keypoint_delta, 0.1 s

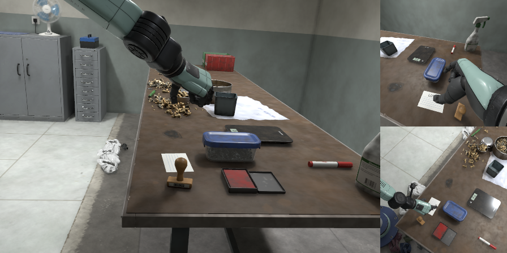R 17 193 809, -6 81 59, 99 -1 11, 48, tips 15 4 124, 15 89 125, 6 44 74, -10 40 66, -22 39 60. Camera 393, 2 31 95, 100 -7 0

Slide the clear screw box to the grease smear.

R560543501503490512494492510t499501500i499500499m500500500r500500500l500500500
